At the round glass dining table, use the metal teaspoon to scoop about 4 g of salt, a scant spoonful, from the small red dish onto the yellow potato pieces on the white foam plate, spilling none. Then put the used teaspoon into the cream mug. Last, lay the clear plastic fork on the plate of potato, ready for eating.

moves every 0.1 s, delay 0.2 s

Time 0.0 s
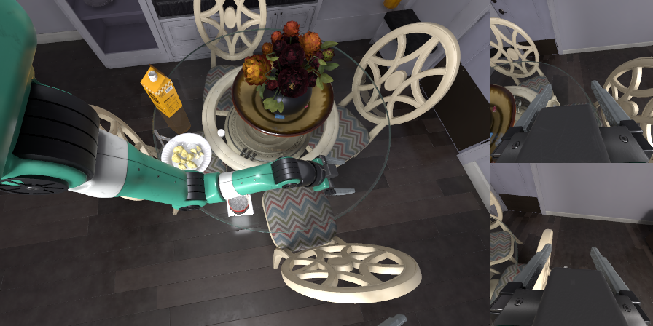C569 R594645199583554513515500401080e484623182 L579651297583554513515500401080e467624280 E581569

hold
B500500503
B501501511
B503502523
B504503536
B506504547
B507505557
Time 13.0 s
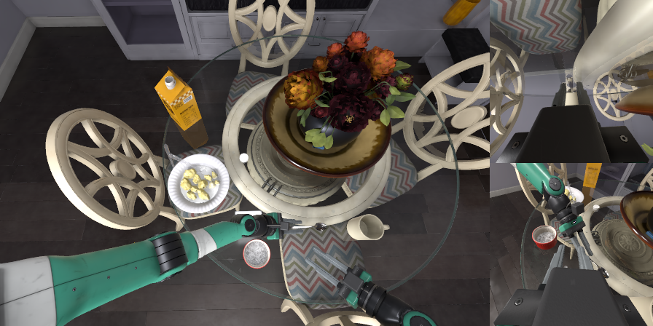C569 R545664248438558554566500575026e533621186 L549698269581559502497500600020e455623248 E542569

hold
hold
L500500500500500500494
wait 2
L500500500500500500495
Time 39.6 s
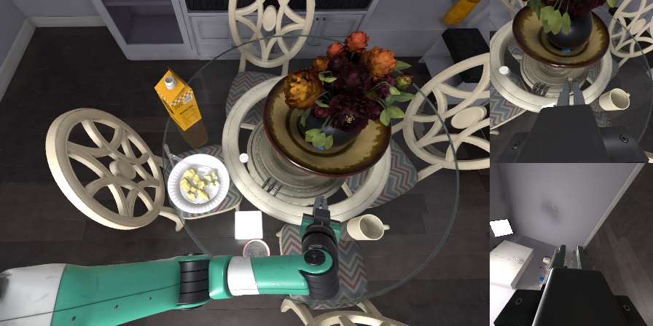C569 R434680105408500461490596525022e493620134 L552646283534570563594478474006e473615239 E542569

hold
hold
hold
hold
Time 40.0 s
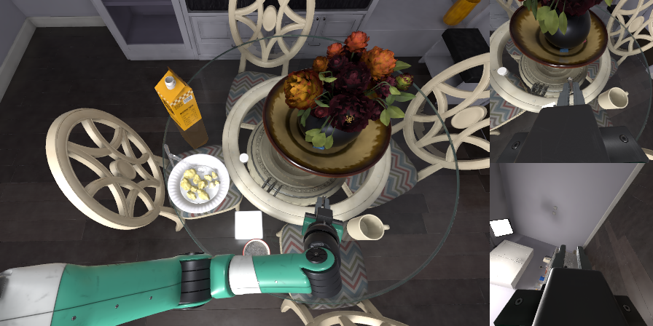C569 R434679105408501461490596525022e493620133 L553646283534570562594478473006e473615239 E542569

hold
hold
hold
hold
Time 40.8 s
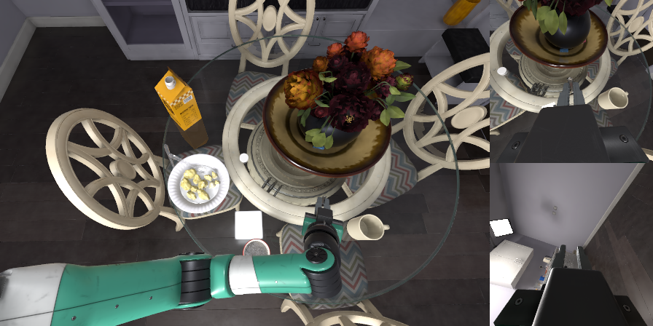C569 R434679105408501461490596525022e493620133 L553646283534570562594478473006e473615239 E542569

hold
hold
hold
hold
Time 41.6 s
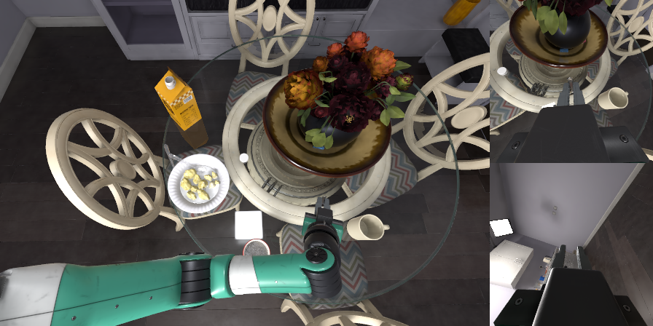C569 R434679105408501461490596525022e493620133 L553646283534570562594478473006e473615239 E542569

B515490480
B530481462
R503501501500500500500 L503499501500500500500 B541473446
B546469439
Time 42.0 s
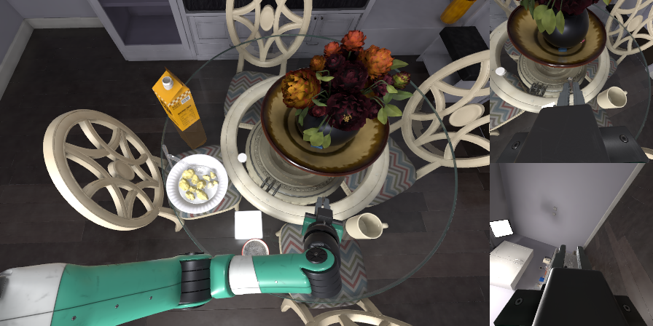C569 R433679105408500461490596525022e494620133 L552646283534570562594478473006e475615239 E542569

B543471442
L500500499 B535477454
R499500500 B521487473
hold
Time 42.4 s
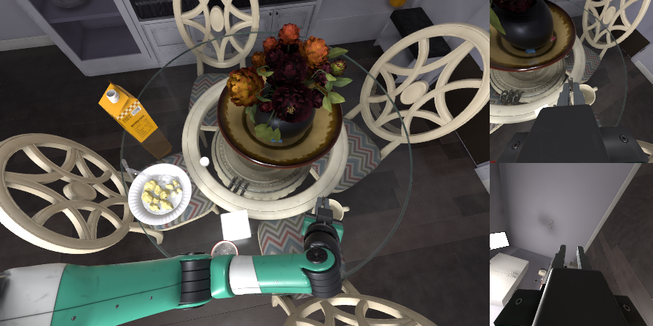C569 R440680101407500463490596525022e500620129 L563646277535570562593478471006e482615234 E542569

hold
hold
hold
hold
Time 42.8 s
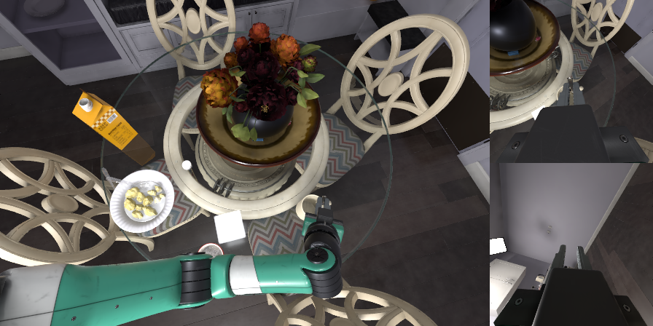C568 R431679102407500463491596525022e491620129 L555646277535570561593479471006e474614235 E542569

hold
hold
hold
hold
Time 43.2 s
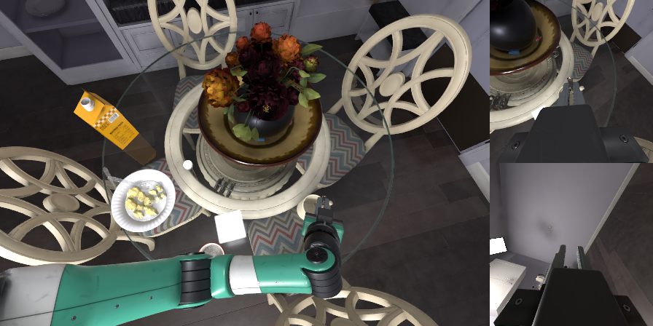C568 R431679102407500464491596525022e492620129 L555646277536570561593478471006e474614235 E542569

hold
hold
hold
hold
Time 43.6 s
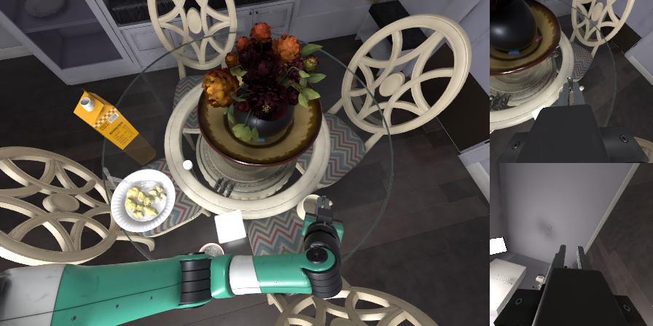C568 R431679102407500464491596525022e492620129 L555646277536570561593478471006e474614235 E542569

hold
hold
hold
hold
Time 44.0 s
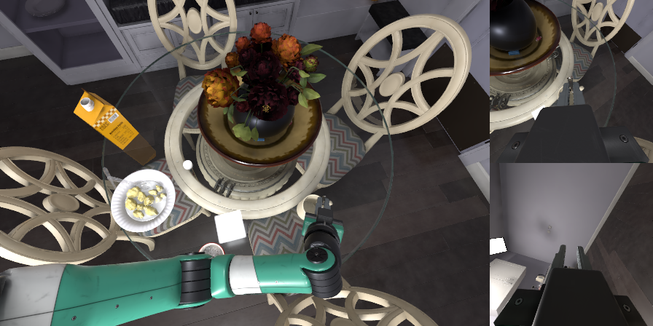C568 R431679102407500464491596525022e492620129 L555646277536570561593478471006e474614235 E542569

hold
hold
hold
hold
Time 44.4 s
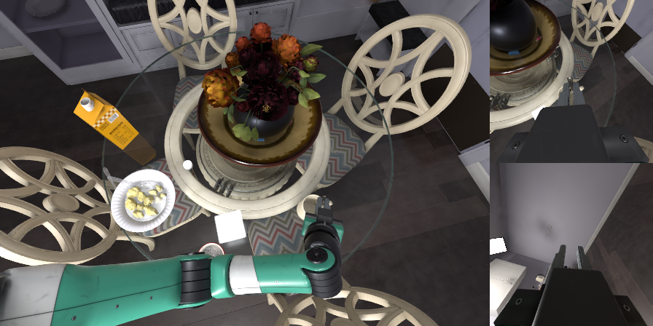C568 R431679102407500464491596525022e492620129 L555646277536570561593478471006e474614235 E542569

hold
hold
hold
hold
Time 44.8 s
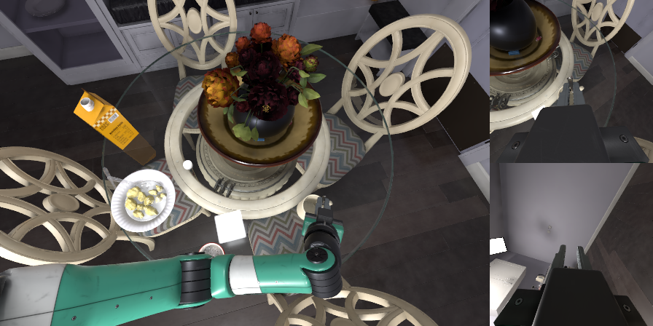C568 R431679102407500464491596525022e492620129 L555646277536570561593478471006e474614235 E542569

hold
hold
hold
hold
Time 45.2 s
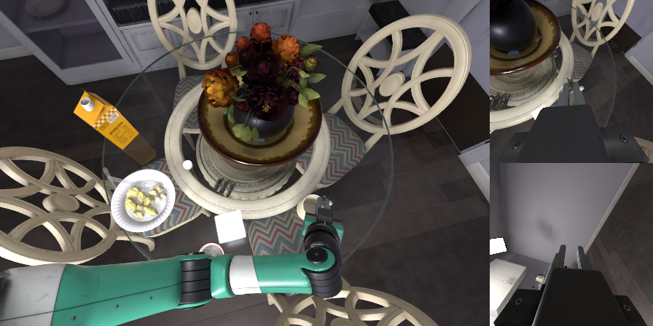C568 R431679102407500464491596525022e492620129 L555646277536570561593478471006e474614235 E542569

hold
hold
hold
hold
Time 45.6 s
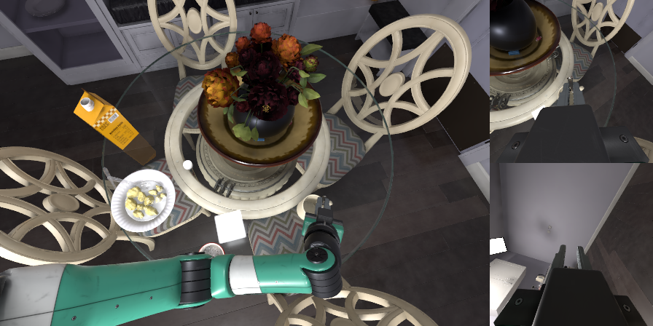C568 R431679102407500464491596525022e492620129 L555646277536570561593478471006e474614235 E542569

hold
hold
hold
hold
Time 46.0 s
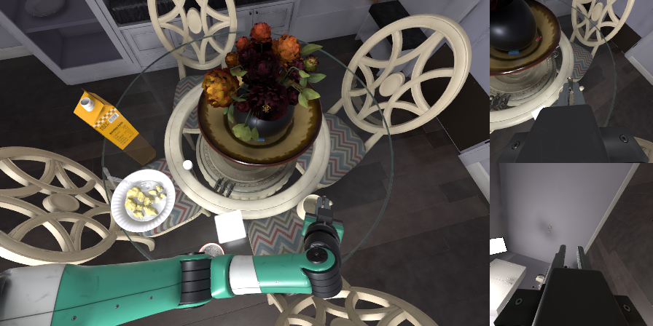C568 R431679102407500464491596525022e492620129 L555646277536570561593478471006e474614235 E542569

hold
hold
hold
hold
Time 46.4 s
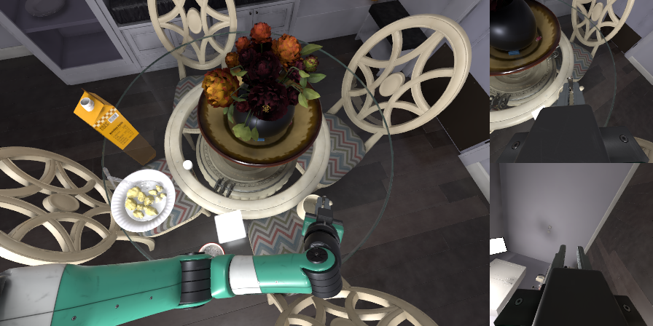C568 R431679102407500464491596525022e492620129 L555646277536570561593478471006e474614235 E542569

hold
hold
hold
hold
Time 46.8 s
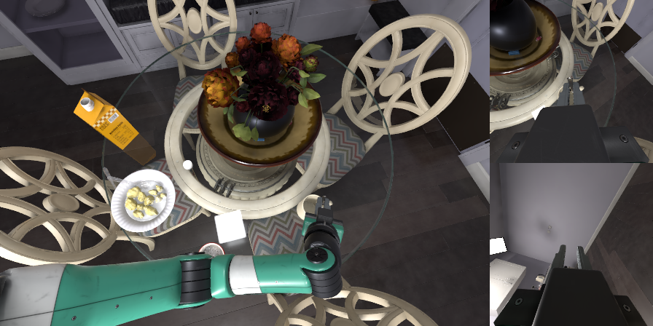C568 R431679102407500464491596525022e492620129 L555646277536570561593478471006e474614235 E542569

hold
L500504501
L501509501
L501519502
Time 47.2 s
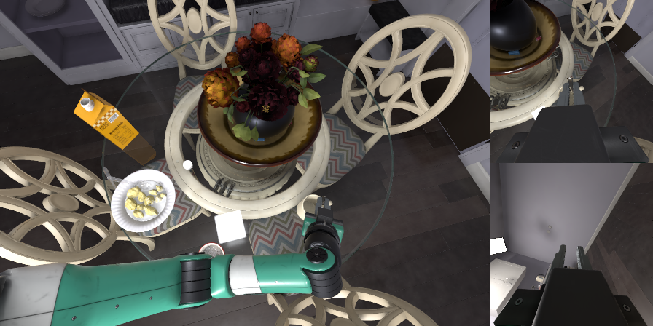C568 R431679102407500464491596525022e492620129 L555646277536570561593478471006e474614235 E542569

L502527502
L502535503
L503539502
L504541502
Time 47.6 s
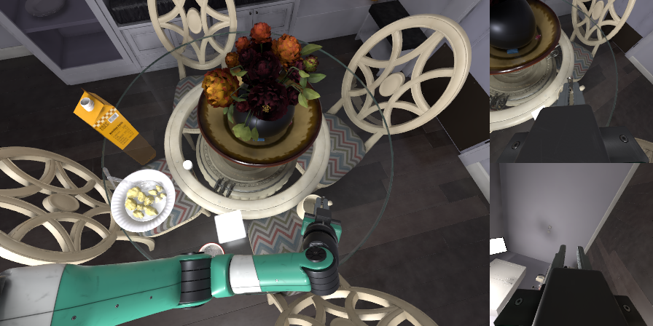C568 R431679102407500464491596525022e492620129 L555650277536570561593479471006e474614235 E542569

L504540501
L503538501
L503535500
L502530500
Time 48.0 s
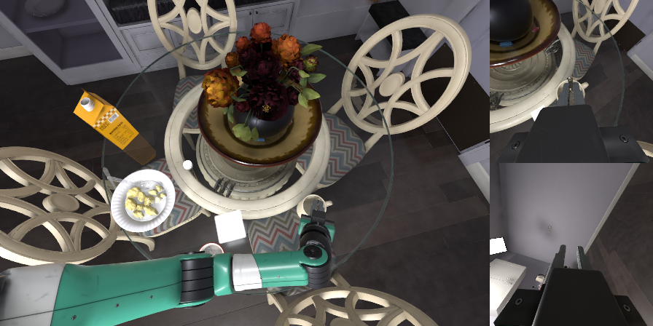C568 R431679102407500464491596525022e492620129 L557662278535570562593479471006e475614235 E542569

L502523500
L501517500
L501511500
hold
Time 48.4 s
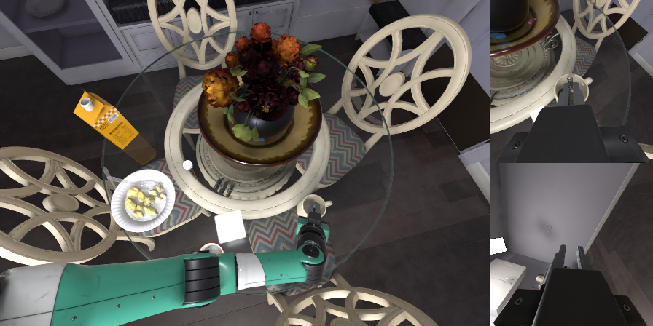C568 R431679102407500464491596525022e492620129 L557672278536570562593479471006e477612235 E542569

hold
L500501500
hold
hold
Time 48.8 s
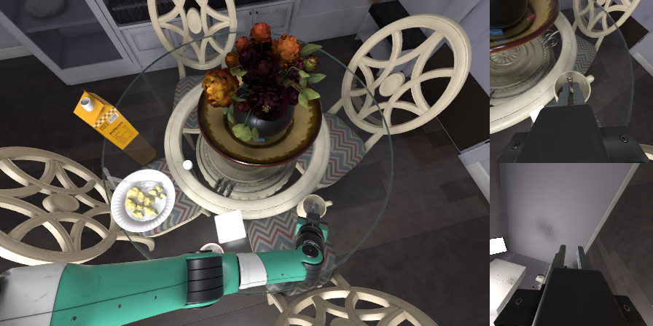C568 R431679102407500464491596525022e492620129 L558675278536570561593478471006e479611236 E542569

hold
L500500500500500500505
hold
hold
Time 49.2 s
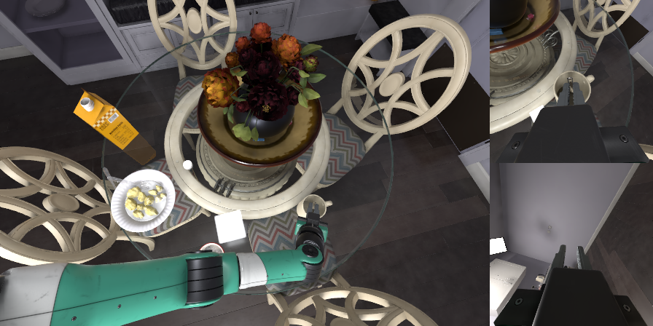C568 R431679102407500464491596525022e492620129 L558675278536570561593478471006e479611236 E542569

hold
L500500500500500500506
hold
hold
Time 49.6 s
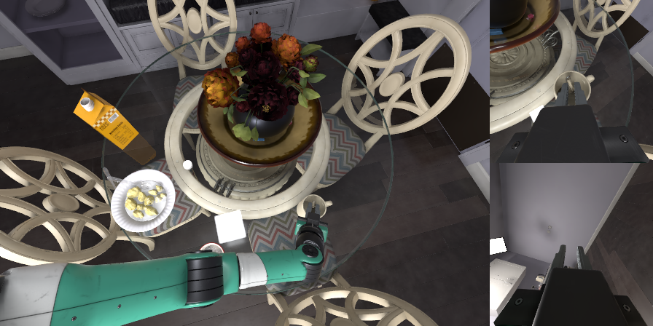C568 R431679102407500464491596525022e492620129 L558675278536570561593478471011e479611236 E542569

hold
hold
L499499499
L499497498
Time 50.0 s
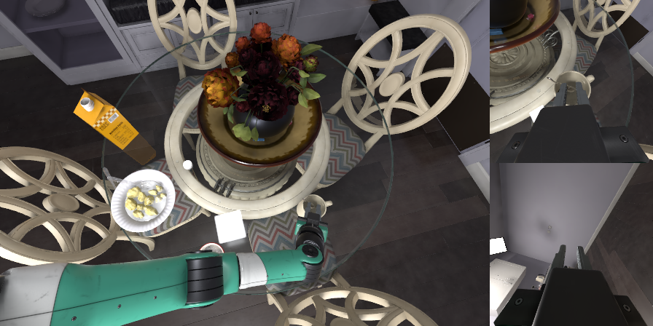C568 R431679102407500464491596525022e492620129 L558675278536570561593478471017e479611236 E542569

L497493494
L496490491
L494487488
L493486487
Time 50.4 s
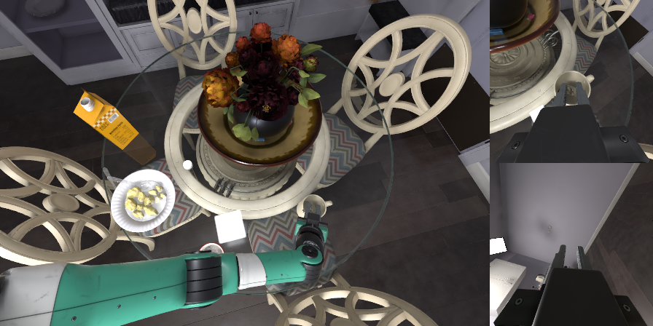C568 R431679102407500464491596525022e492620129 L557674278536570561593478471017e478611235 E542569

L493487489
L495490491
hold
hold
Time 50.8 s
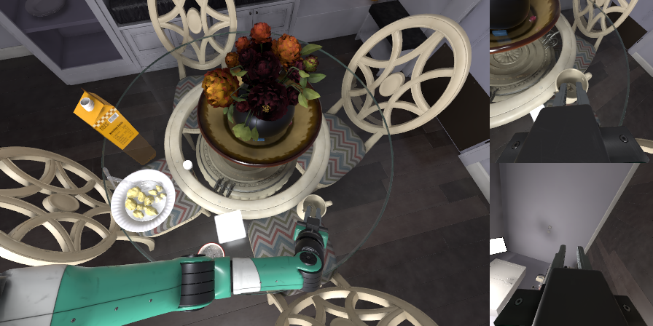C568 R431679102407500464491596525022e492620129 L555670274536570561593478470017e474614234 E542569

hold
L499500500
hold
hold
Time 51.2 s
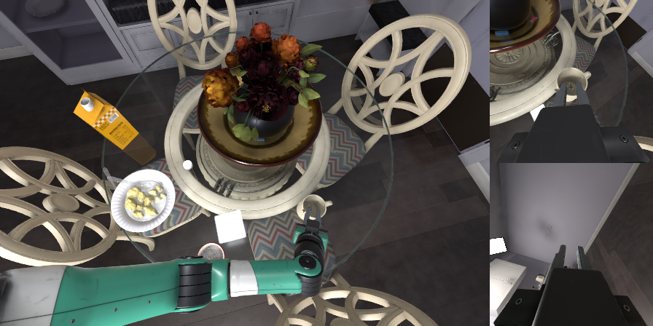C568 R431679102407500464491596525022e492620129 L555668273536570561593478471017e473615233 E542569

hold
R500499500 L500499500
R500494500e500494500 L500494500e500493500
R500485500e500485500 L500485500e500485500
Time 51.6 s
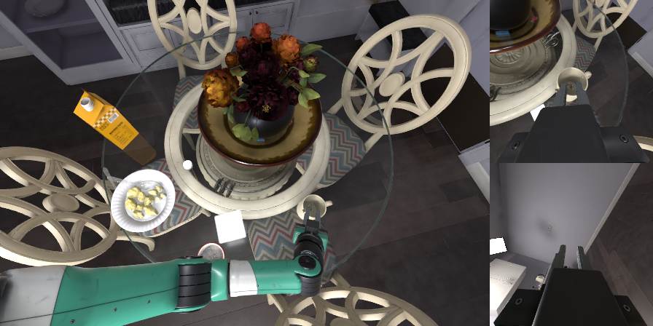C568 R431679102407500464491596525022e492620129 L554669273536570561593478471017e473615233 E542569

R500475500e499474497 L500475500e500477500
R500467500e498467492 L500467500e500472500
R500465500e498464491 L500465500e499470500
R500467500e499467496 L500468500e500470500
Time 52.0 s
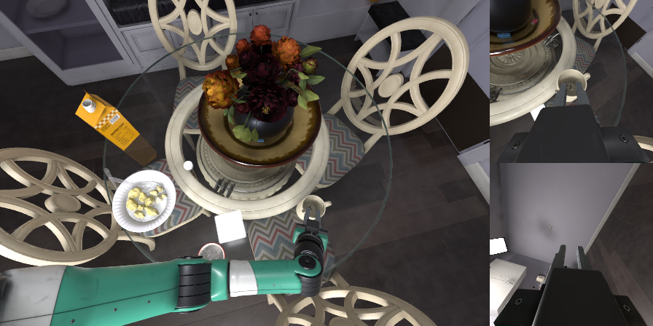C569 R434677104408500461490596525022e494616132 L553666278534570562594478473017e472612236 E542569

R500475500e502476509 L500476500e501470500
hold
L500493500
hold
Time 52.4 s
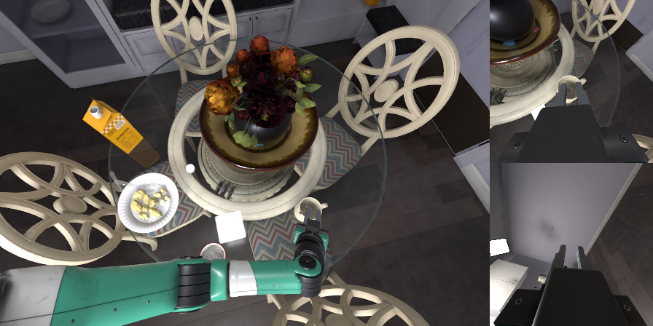C569 R435680106408501461490596525022e494619133 L554669281534570562594478473017e473616239 E542569

hold
hold
hold
hold
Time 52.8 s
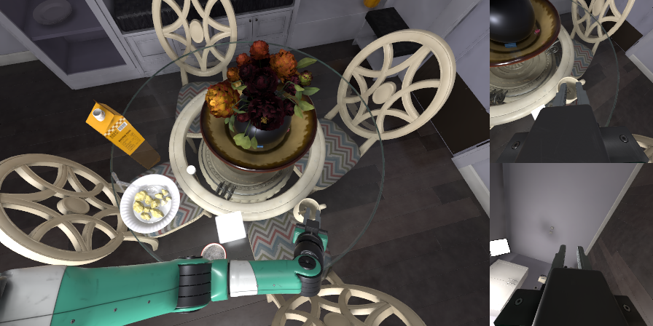C569 R432679101408500461490596525022e492620130 L551669275534570562594478473017e470616233 E542569

hold
hold
hold
hold
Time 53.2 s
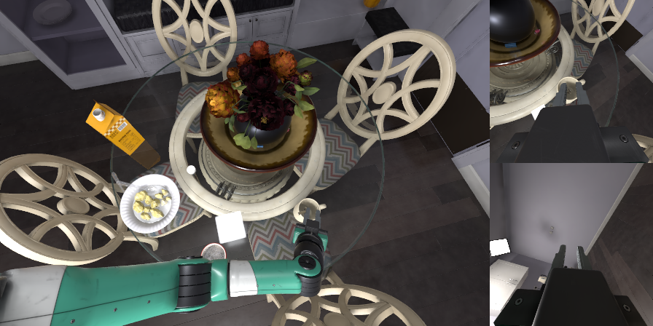C569 R432679101408500461490596525022e492620130 L551669275534570562594478473017e470616233 E542569

hold
hold
hold
hold
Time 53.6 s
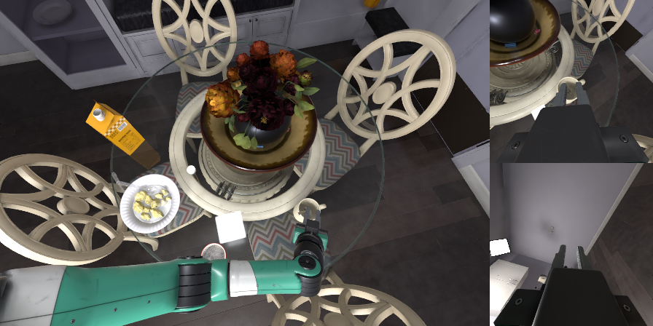C569 R432679101408500461490596525022e492620130 L551669275534570562594478473017e470616233 E542569

hold
hold
hold
hold
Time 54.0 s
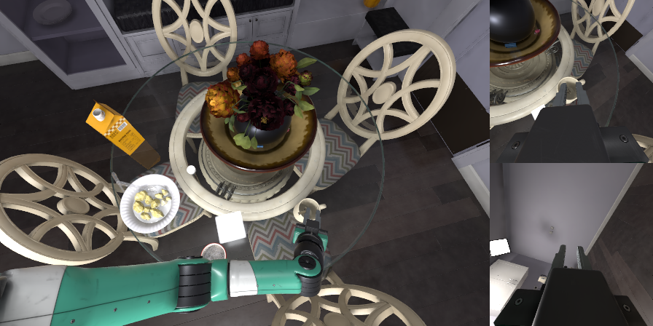C569 R432679101408500461490596525022e492620130 L551669275534570562594478473017e470616233 E542569

hold
hold
hold
hold
